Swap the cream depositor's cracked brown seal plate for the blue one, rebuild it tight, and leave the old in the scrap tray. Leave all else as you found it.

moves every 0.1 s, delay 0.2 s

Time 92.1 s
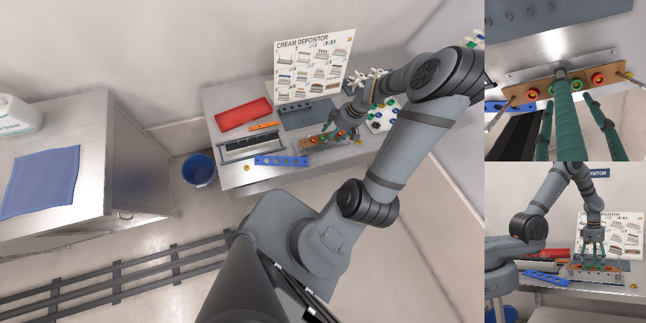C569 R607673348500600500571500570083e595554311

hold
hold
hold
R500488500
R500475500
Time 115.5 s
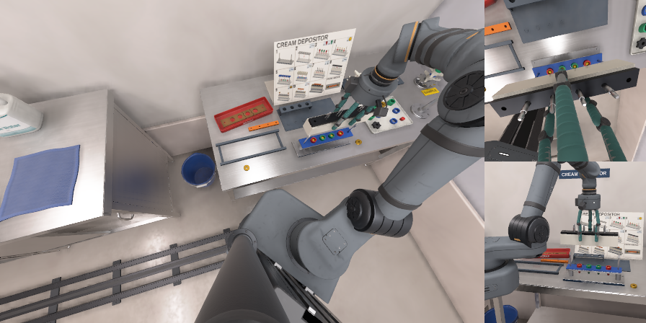C569 R603637347500600500570500571071e592545292

R499505500
R499500499
R499498499
hold
hold
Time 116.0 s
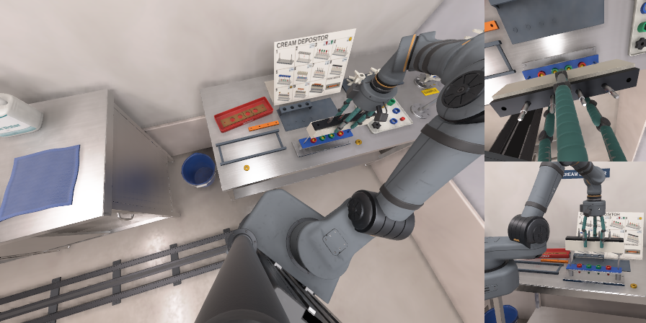C569 R607643348501600500570499571071e594547294

hold
hold
hold
R499495499
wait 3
R500496499
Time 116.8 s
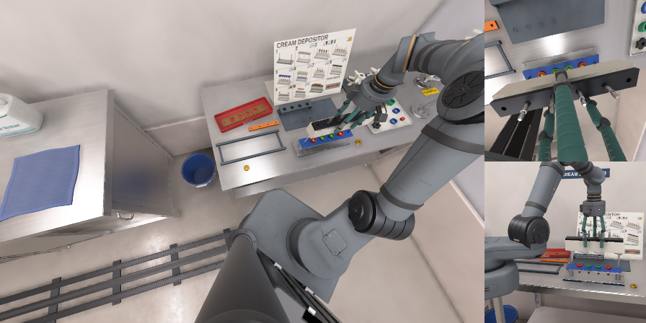C569 R607643347501600500570500571071e594546294

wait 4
R500497500501501500500
R500500500
R500505499
R500509499e504506503
R500510499
R500509499
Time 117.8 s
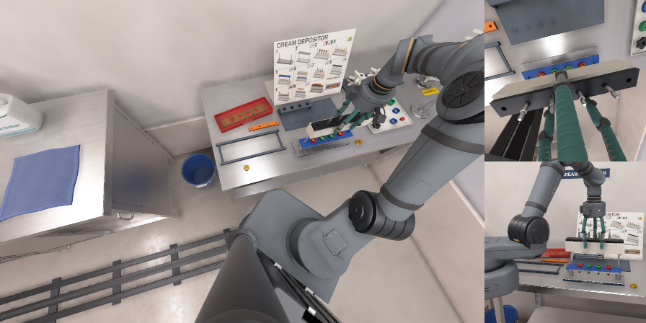C569 R607645348501600501571499570071e594547294

R499508499
R499507499
R500503500
hold
hold
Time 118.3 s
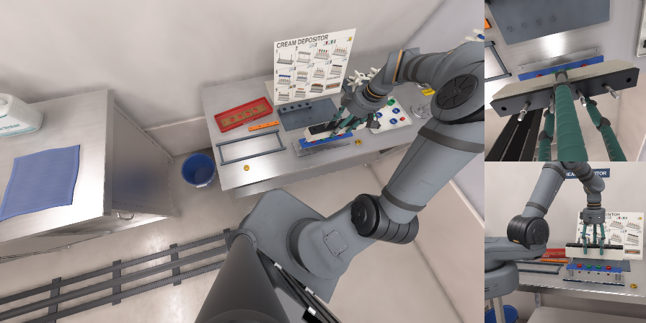C569 R607652347501600500571499570071e596550296

R499495499
R499497499
R499507499
R500517499
R500520499
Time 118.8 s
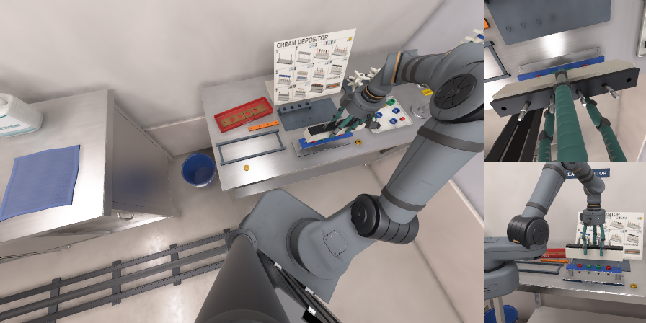C569 R607653348501600501571499570071e596550297

R500517499
R499513499
R499509499
R500505499
R500503500
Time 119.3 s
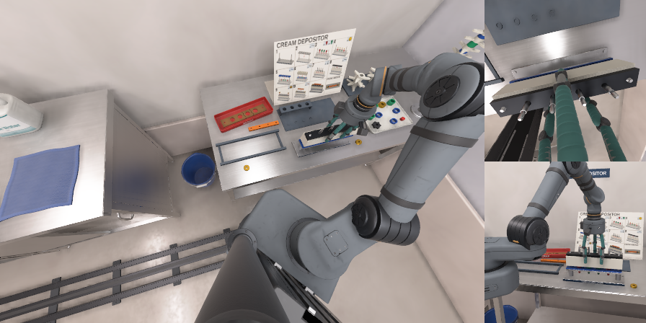C569 R607664347501600500571499570071e597554301

hold
R499500499
hold
hold
R499504499500500500513
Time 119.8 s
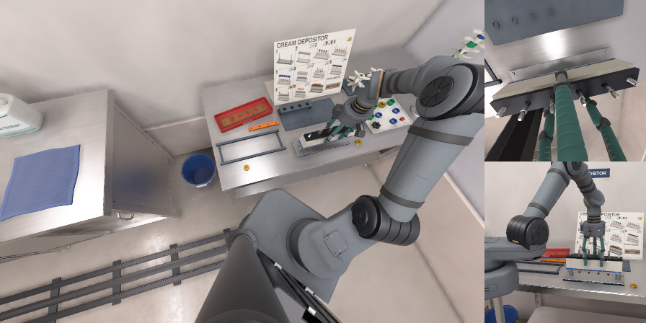C569 R607666348501600501571499570071e597555302

hold
hold
R501500500
hold
hold
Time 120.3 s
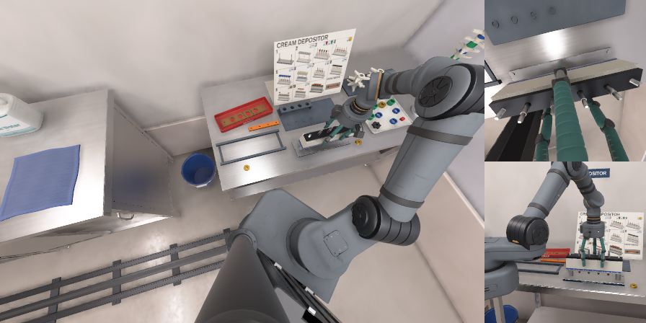C569 R607667348501600500571499570084e597556303

R500494500
R500482500
R499470500
R499461500
R494459499499499500460
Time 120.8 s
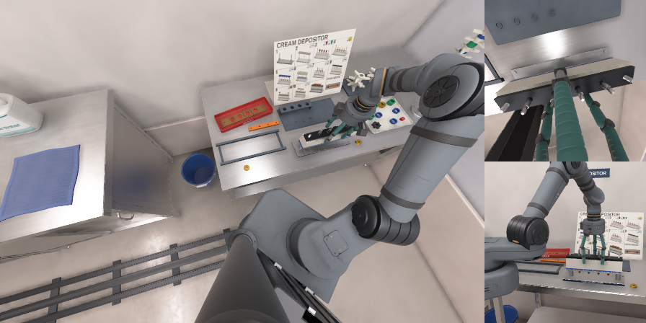C569 R607662347501600501571499570084e597554301

R486466495499496500500
R474475491499493500500
R461482487499490500500
R453488485500488500500
R450495484500487500500
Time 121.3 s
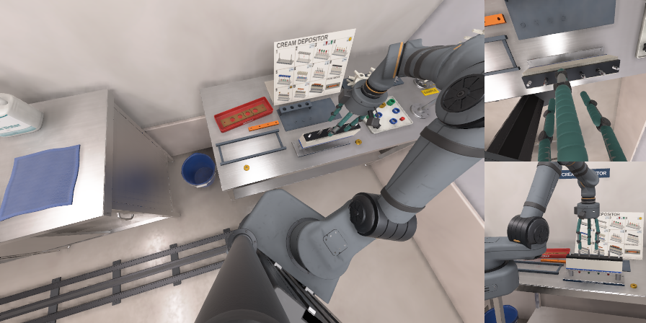C569 R599644345501600501566499575067e592546293

R449500483499486500500
R448504483499486501500
R448507483499487501500
R449510483499487501500
R450512483499487500500
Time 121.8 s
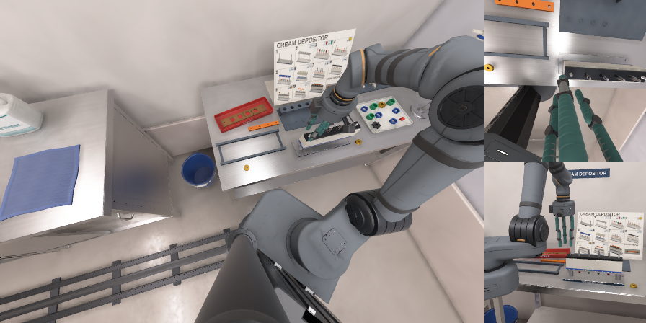C569 R572643336501600501545499589044e581541285

R450513483499487500500
R449515483500486501500
R450516484500487501500
R451518484499487501500
R452520485499487501500
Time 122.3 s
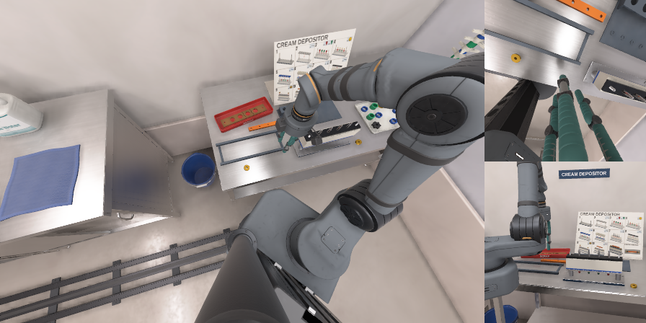C569 R544650328501600501521499598044e568541286

R453523484500488501500e469511507
R455524485500488501500e468514507
R457527486500488501500
R459532487500489501500
R468533490500492501500
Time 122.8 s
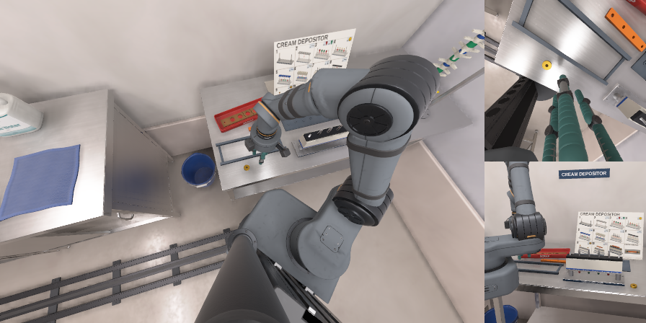C569 R519662320501600500498500600044e551546291

R481529494500495501500
R492521498
R498513500
R500507501
R500503500
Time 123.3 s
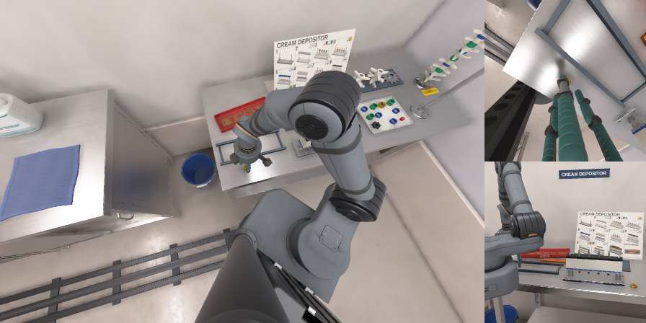C569 R507678316501600500488500599044e534556296

hold
hold
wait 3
R501501501
hold
R500500501
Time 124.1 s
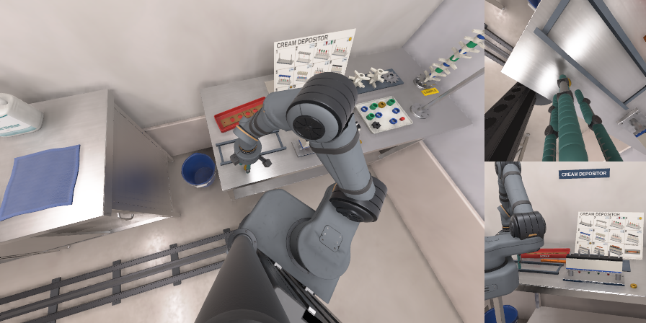C569 R507678316500600500488500599044e534556296

hold
hold
R500510501
R500519501
R500520501
R500514500500500500472
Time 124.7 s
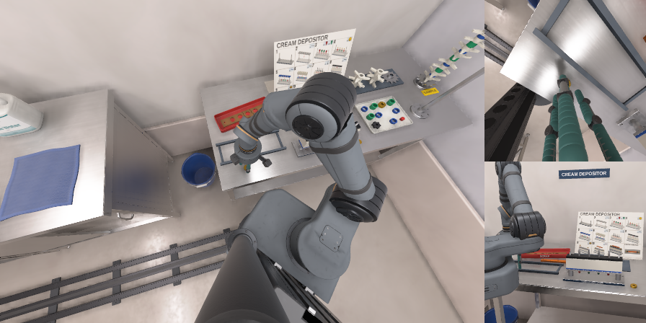C569 R507681316501600500488500599044e532559298

R500508500
hold
hold
hold
R500500500
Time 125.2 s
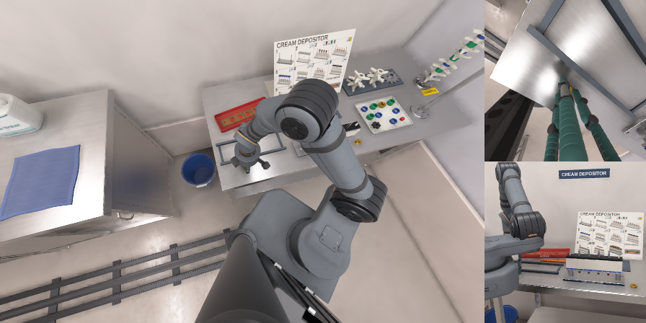C569 R507687316501600500488500599030e530562299

hold
R500498500
R502489501500499500500
R506478502500497500500
R516467506500494500500
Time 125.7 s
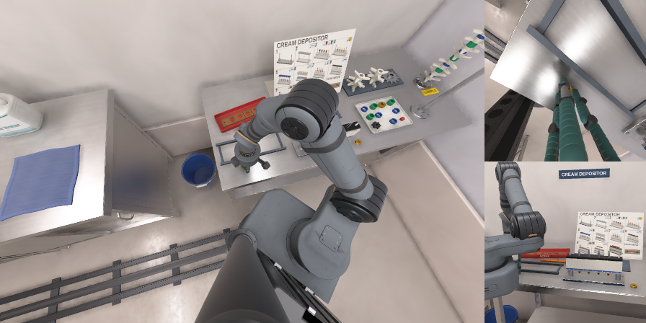C569 R507686316501600500488500599028e530561299

R528462510500490500500
R536461513500487500500
R541463515499485499500
R542466516499484499500
R543468517500484499500
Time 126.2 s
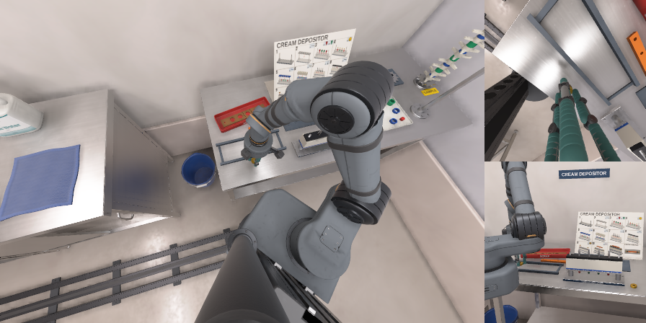C569 R517669320499600501474499597028e545550295

R545469517500483499500
R546470518500482499500
R547472519500482499500
R547474519500483499500
R548475519500482499500
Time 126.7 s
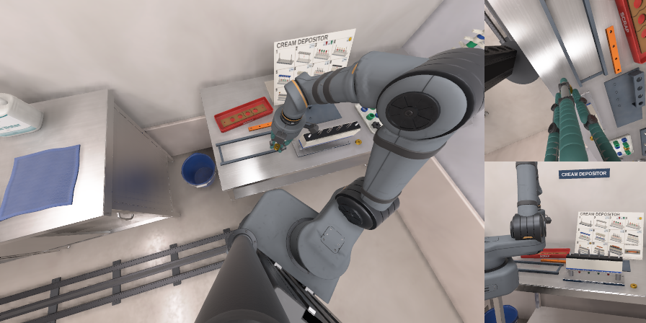C569 R541652329500600500445499584028e565542289

R548477519500482499500
R548482519500482500500
R546489518500482500500
R534500513500487499500
R521509509500492499500
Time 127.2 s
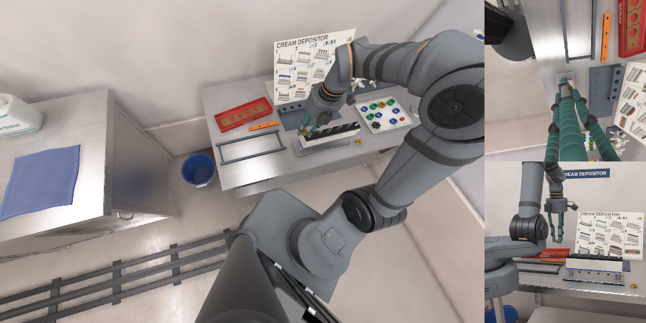C569 R567639339500600500421500561028e578540286

R509511505501496499500
R503509501
R500505499
R499502500
hold
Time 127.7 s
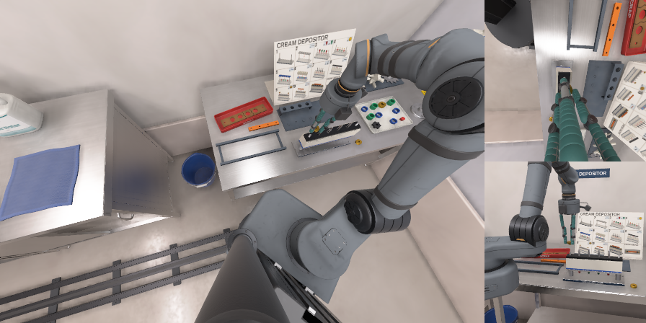C569 R578642343500600500413500550028e582542290

hold
R500500500
hold
R500500500500498500500
R500501500500493500500
R499504500500488500500
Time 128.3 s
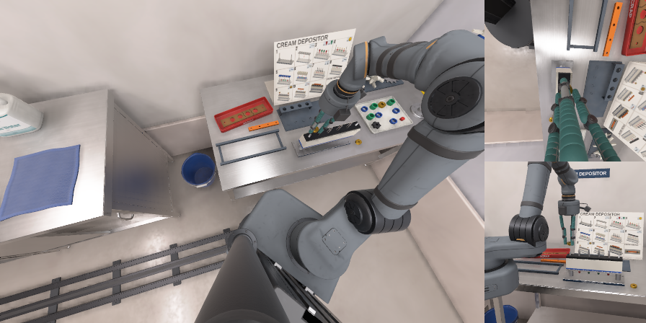C569 R578643343500600500413500549028e582542290

R499514500500490500500
R500522501
R501522500
R500516500
R500513499
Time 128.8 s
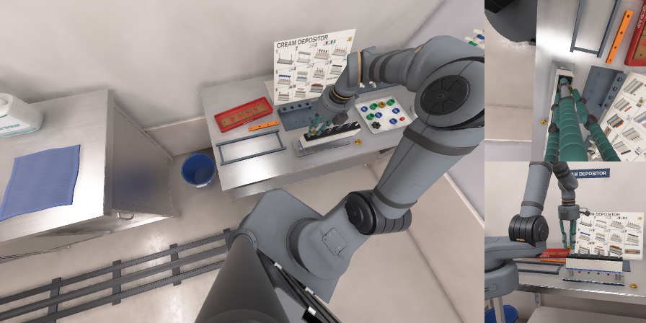C569 R578649343500600500407500538028e581544293

R500511500
R500507501
hold
hold
R500503500500509500500
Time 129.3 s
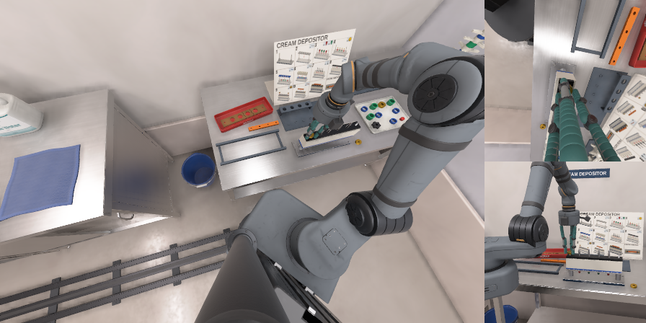C569 R578655343500600501407500538028e581546296

R500503500500520500500
R500503500500535500500
R500503500500547500500
R500503500500552500500
R500503500500553500500
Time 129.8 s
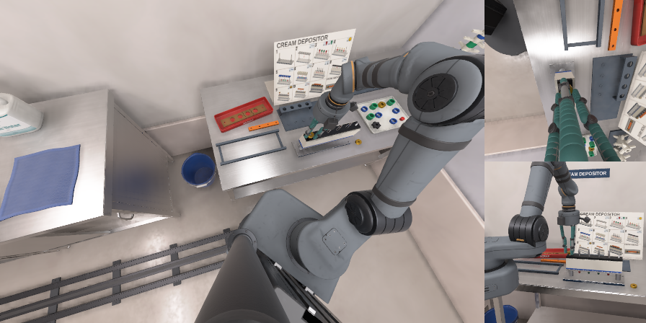C569 R578654343500600501428500569028e581546296

R500503500500554500500e501502500
R500503500500554500500
R500503500500554500500
R500503500500554500500
R500503500500554500500
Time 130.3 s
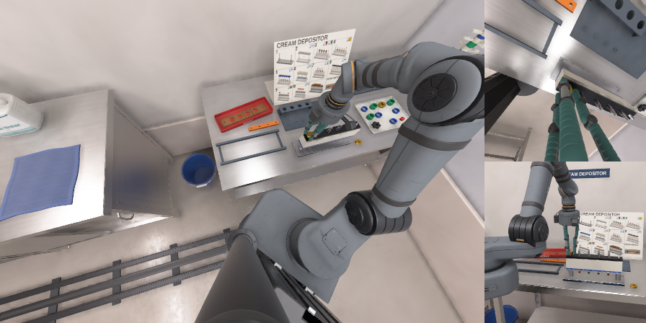C569 R578655343500600500517499598028e581546296

R500502500500554500500
R500502500500554500500
R500502500500554500500
R500502500500555500500
R500502500500554500500
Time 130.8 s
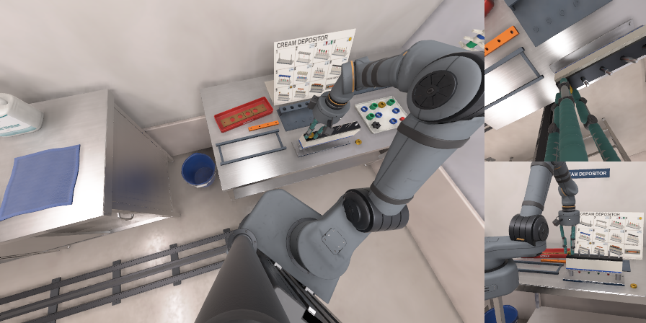C569 R578655343500600500592500539028e581545296

R500501500500553500500
R500501500500554500500
R500501500500554500500
R500501500500554500500
R500500500500554499500e500501500
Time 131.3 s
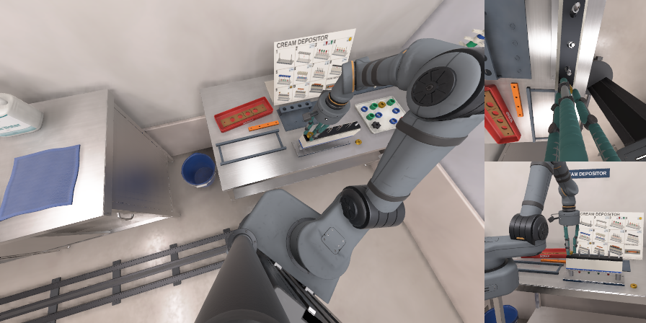C569 R578655343500600500583500444028e580544297

R500500500500554499500
R500500500501553500500
R500500500501553500500
R500500500500554500500
R500500500500554500500
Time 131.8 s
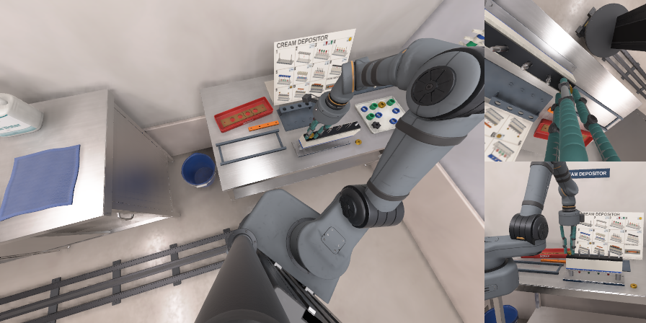C569 R578655343500600500499500400028e580544297

R500500500500553499500
R500500500500553500500
R500500500500553499500
R500500500500552499500
R500500500500545499500
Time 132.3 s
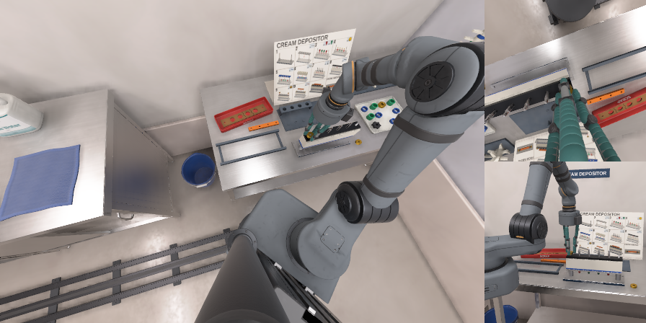C569 R578655343500600500416500446028e579543297

R500500500500534500500
R500500500500519500500
R500500500500507499500
hold
R500500500500500500500
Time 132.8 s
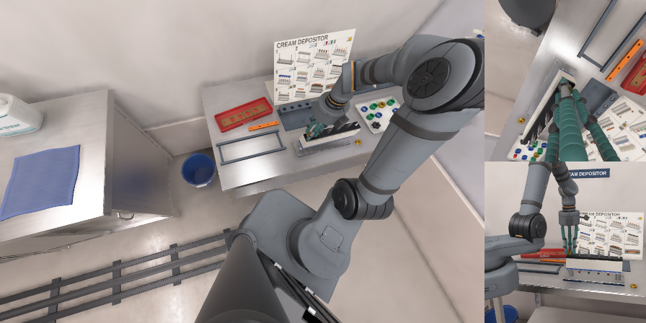C569 R578655343500600500400500505028e577543298

hold
hold
R500500500500489500510
R500500500500476500508
R500500500500463500500
R500500500500453500500
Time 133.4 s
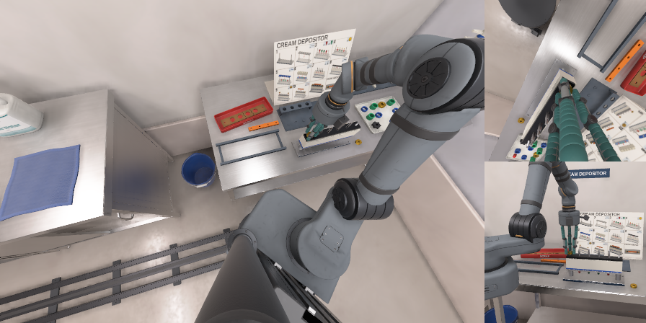C569 R578655343501600500400501499028e577543298

R500500500500448500500
R500500500500447500500
R500500500500447500500
R500500500500446501500
R500500500499446500500
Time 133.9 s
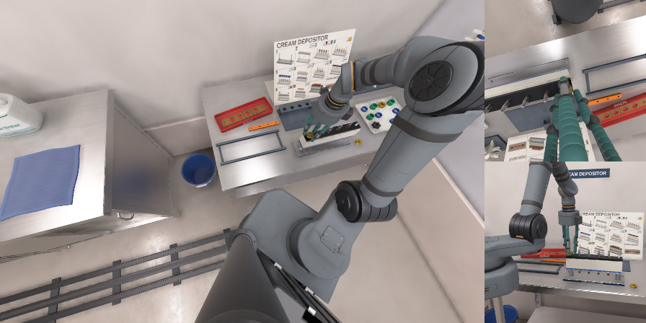C569 R578655343501600500434501425036e578543298

R501501500499447500500
R500500501500447500500
R500500500500447501500
R500500500500447501500
R500500500500447500500
